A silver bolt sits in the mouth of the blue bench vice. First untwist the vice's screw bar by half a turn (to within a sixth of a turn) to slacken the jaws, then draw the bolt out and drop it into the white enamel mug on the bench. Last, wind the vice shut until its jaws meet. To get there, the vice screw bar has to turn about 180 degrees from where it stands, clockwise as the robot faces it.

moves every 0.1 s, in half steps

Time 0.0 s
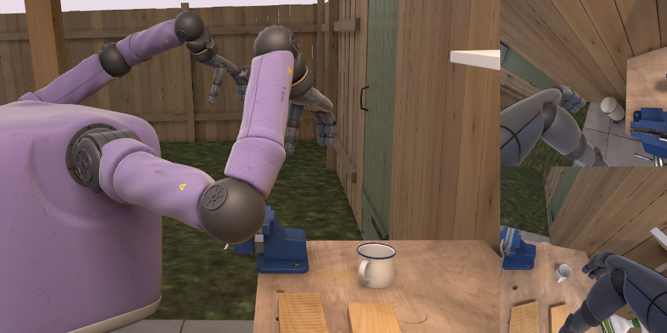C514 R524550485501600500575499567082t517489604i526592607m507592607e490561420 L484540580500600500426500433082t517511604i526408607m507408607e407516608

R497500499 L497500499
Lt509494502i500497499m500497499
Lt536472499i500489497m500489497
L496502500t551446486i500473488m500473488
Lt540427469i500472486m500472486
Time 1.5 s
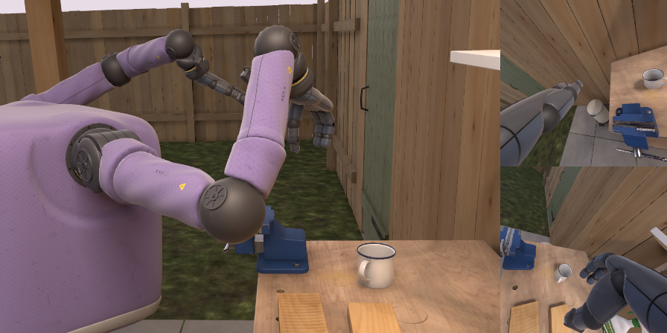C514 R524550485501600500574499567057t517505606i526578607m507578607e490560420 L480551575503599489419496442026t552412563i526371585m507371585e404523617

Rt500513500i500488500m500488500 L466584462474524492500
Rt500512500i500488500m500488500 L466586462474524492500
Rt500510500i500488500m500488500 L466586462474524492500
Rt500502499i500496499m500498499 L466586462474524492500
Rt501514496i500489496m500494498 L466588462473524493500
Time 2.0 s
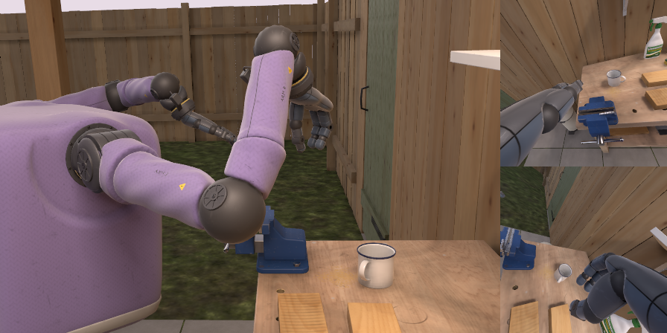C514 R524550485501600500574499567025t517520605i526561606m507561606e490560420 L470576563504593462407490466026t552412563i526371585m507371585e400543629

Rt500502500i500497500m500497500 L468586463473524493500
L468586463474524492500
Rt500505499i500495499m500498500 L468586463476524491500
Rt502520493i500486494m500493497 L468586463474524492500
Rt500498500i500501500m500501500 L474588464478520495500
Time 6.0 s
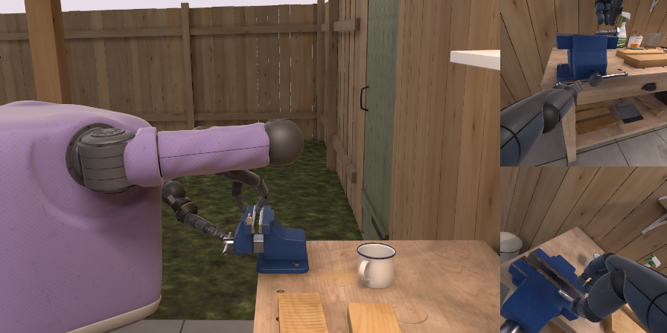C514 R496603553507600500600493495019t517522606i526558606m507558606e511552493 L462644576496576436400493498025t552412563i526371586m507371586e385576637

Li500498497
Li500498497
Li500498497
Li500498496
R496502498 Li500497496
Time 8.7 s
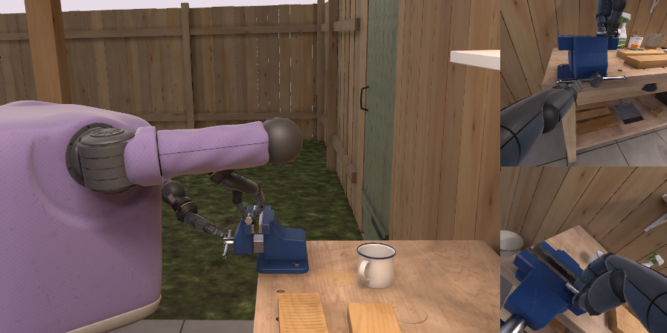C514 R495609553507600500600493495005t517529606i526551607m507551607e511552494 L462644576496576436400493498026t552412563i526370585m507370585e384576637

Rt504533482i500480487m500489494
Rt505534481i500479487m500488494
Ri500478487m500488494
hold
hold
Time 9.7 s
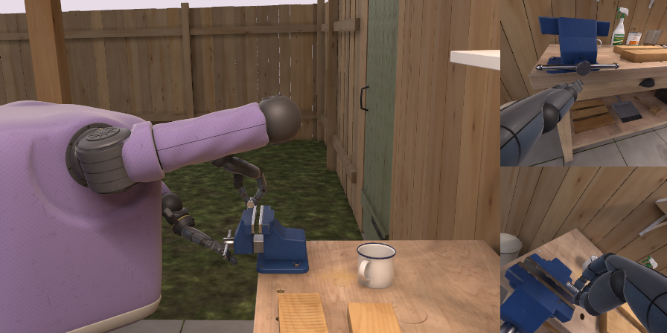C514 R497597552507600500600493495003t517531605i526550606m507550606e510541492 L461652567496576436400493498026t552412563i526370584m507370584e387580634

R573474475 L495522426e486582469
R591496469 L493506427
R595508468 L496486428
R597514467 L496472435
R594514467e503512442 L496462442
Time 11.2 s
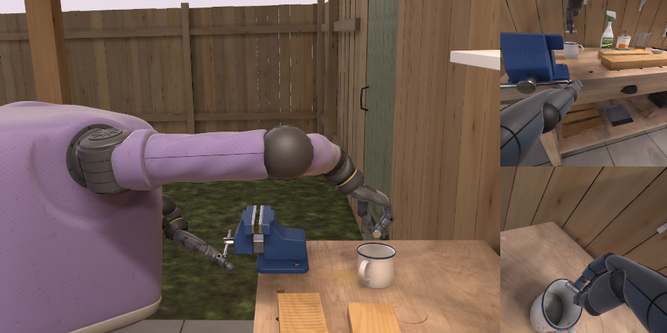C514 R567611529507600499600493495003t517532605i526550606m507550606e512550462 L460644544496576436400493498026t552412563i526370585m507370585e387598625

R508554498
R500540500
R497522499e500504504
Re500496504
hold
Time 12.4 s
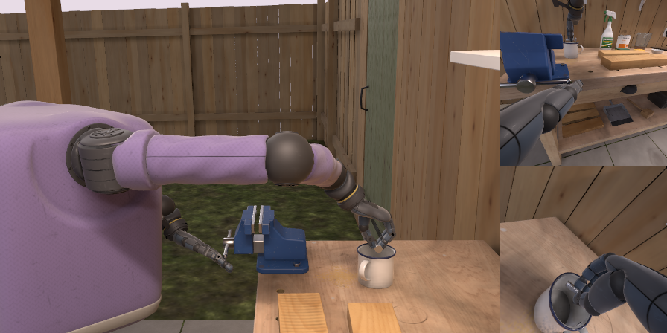C514 R568619529507600500600493495003t517532605i526550606m507550606e512553463 L459644544496576436400493498026t552412563i526370585m507370585e387598625

hold
hold
R497516499t501518493i500488494m500494497
R497530502t499500500i500499500m500499500
R497530502t500498500i500502500m500502500
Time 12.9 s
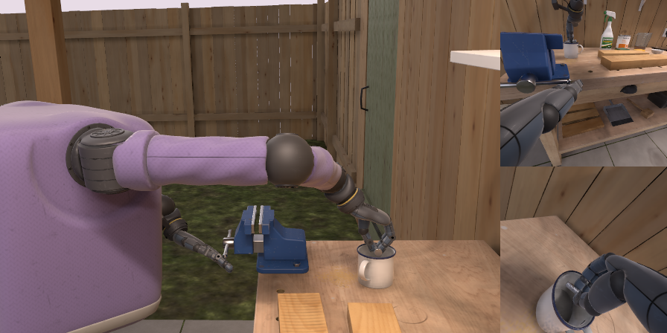C514 R567622530507600499600493495004t517530606i526551606m507551606e512555465 L459644544496576436400493498026t552412563i526370585m507370585e387598625

R497518502t500496500i500504500m500504500
R497510499t501492500i500509500m500509500
Rt500492500m500508500
Rt500495500i500504500m500504500
hold
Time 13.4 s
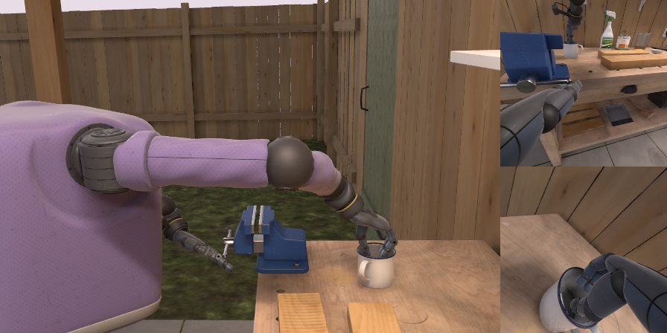C514 R567624530507600500600493495022t517522606i526559607m507559607e512556465 L459644544496576436400493498026t552412563i526370585m507370585e387598625

Ri500499500m500499500
hold
hold
hold
R497478499t500489500i500512500m500512500 L499476498
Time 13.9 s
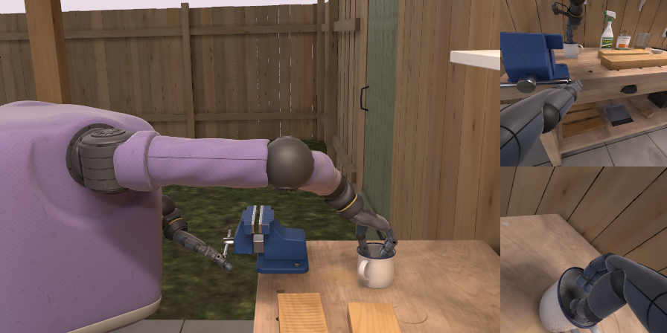C514 R567624530507600500600493495021t517521606i526559607m507559607e512556465 L459644544496576436400493498026t552412563i526370585m507370585e387598625

R497454499t500477500i500524500m500521501 L498448497
R493434497t500477500m500521500 L500422507i500499499
R484424493i500514499m500514499e494468475 L502412522
R464426487e492464467 L503416545
R444434477 L506428564
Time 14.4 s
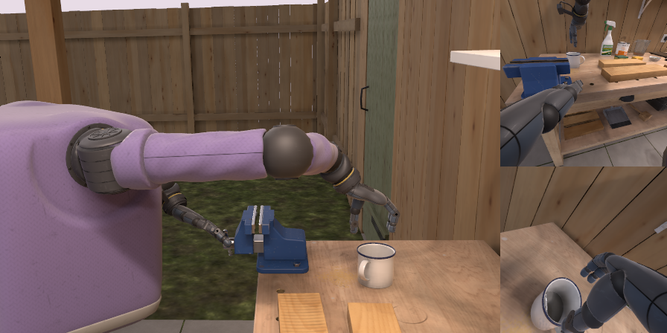C514 R564607528507600500600493495068t517498606i526582606m507582606e511549459 L459626548495576436400492497025t552412563i526372587m507372587e387587631

R429446471i500501500m500501500 L507452582i500498497m500499499
R419454467 L511476596i500497497m500497496
R417456466 L511508600m500496495
R417456466 L509536597m500495494
R422460467 L507566578m500496494
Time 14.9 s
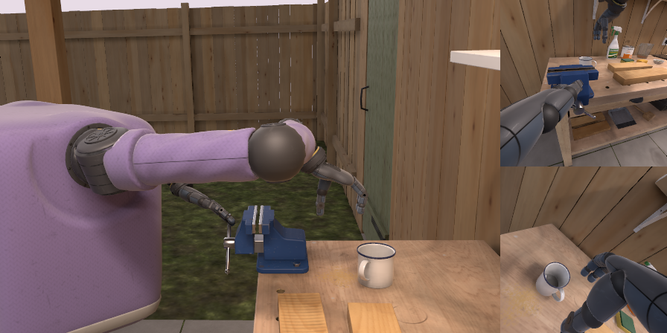C514 R543593519508600500600492495070t517497606i526583606m507583606e506546445 L461623570495576435400493499025t552412563i526371586m507371586e379577640

R429464471 L505586555m500497497
R444472477e487490475 L501598525m500498497
R463482485 L498600497m500498498
R481492492 L496594470
L494584448m500499498
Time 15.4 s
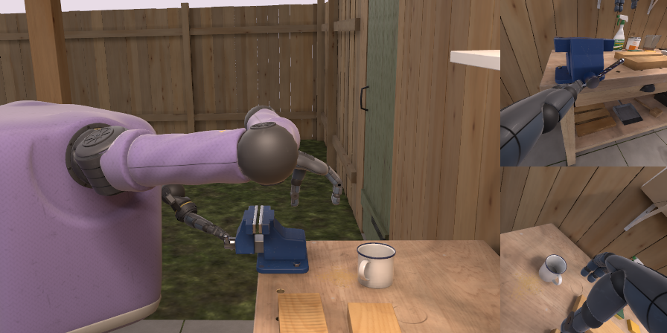C514 R530587514508600500600492495070t517497606i526583606m507583606e503545439 L462645574497577436400494499028t552412563i526368582m507368582e379588635

L492564425
L490540406i500503504m500501501
L488510395i500505506m500503503
L488480398m500503504
L490450410m500503504
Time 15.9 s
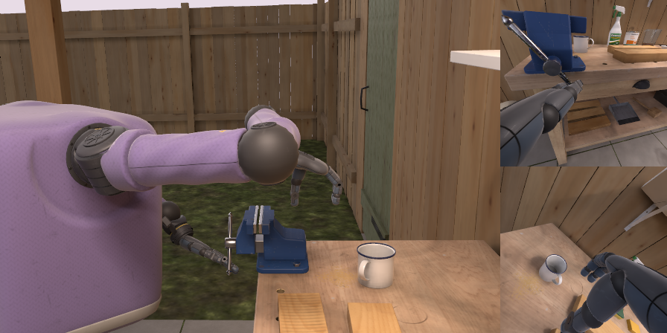C514 R531587514507600499600493495070t517497606i526583606m507583606e503545439 L462652555497576436400493496029t552412563i526368581m507368581e382601625

L494426431i500503504
L498408462i500503504
L501402490m500499499
L503406521i500501501
L503416545
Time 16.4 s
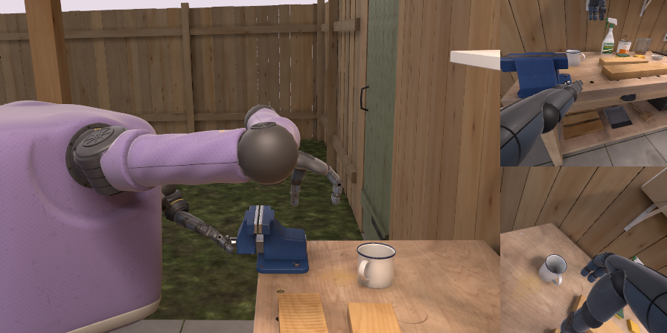C514 R531587514507600499600493495070t517497606i526583606m507583606e503545439 L461629546496576436400492497024t552412563i526373588m507373588e386595627

L506434569
L508456586i500498498m500498497
L512484598i500496496
L511510600
L508528584i500495495m500495495
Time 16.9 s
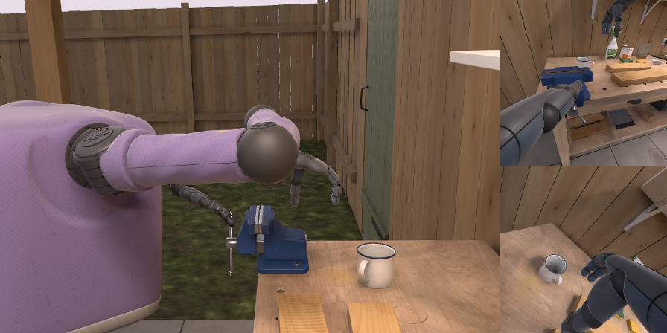C514 R530587514507600500600493495070t517497606i526583606m507583606e503545439 L462621567495576436400493499023t551412563i526374589m507374589e379584637

L506540560m500495494
L502546538m500496495
L501548529m500496495
L499542522i500500499
L498536513i500501501m500497496
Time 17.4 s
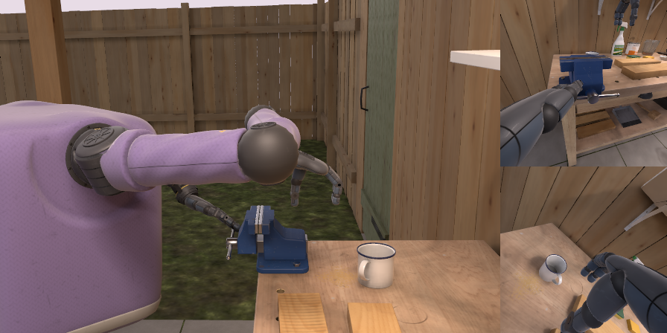C514 R531587514507600499600493495070t517497606i526583606m507583606e503545439 L463631577496577436400493498027t551412563i526369583m507369583e376587637

L499522505m500497496
hold
Li500503503m500499498
Li500503504m500500499
L496504500m500501501
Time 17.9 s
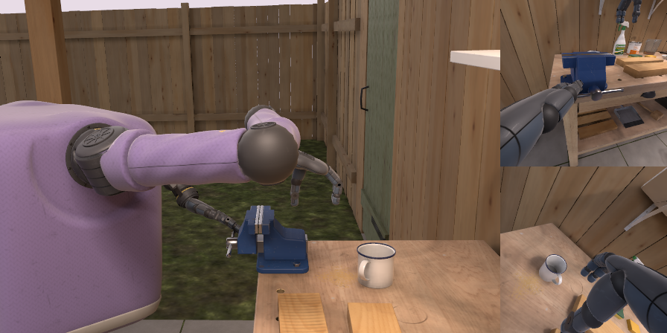C514 R531587514507600499600493495070t517497606i526583606m507583606e503545439 L464633578497577436400495498029t551412563i526367580m507367580e375588637

L493486504m500502503
L490466511m500503503
L477444521m500502502
L459434529m500501501
L446430535
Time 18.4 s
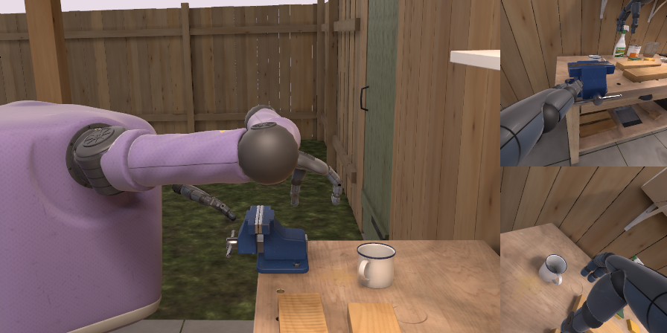C514 R531587514507600499600493495070t517497606i526583606m507583606e503545439 L459623583496577436400493497026t551412563i526370584m507370584e370582641

L443432534
L445438533
L450442530
L462458523
L474472515
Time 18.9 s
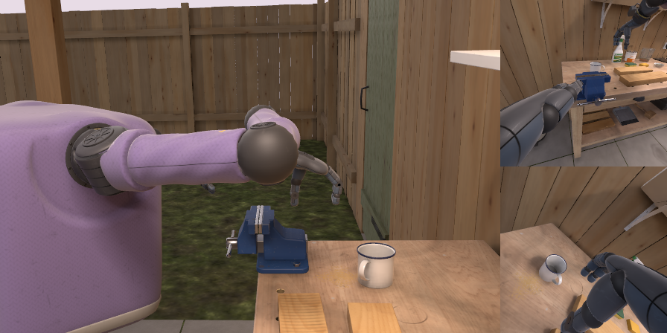C514 R530587514507600499600493495070t517497606i526583606m507583606e503545439 L447607591497577436400493497026t551412563i526370584m507370584e355573646

L487488505
L496496500
hold
hold
hold
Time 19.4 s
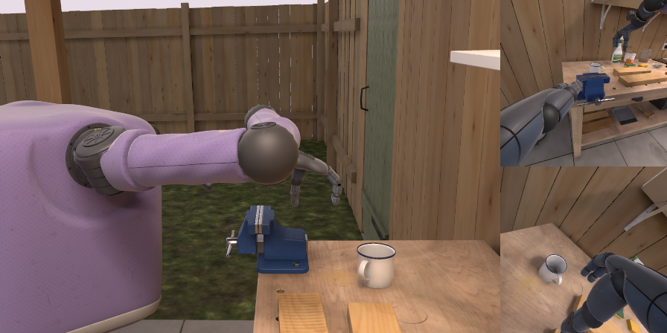C514 R531587514507600499600493495070t517497606i526583606m507583606e503545439 L445605592496577436400493498026t551412563i526370584m507370584e353572647

hold
hold
hold
hold
hold
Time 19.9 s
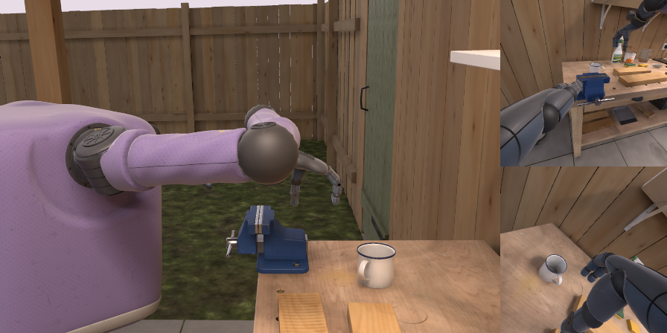C514 R530587514507600499600493495070t517497606i526583606m507583606e503545439 L445605592496577436400493498026t551412563i526370584m507370584e353572647

done
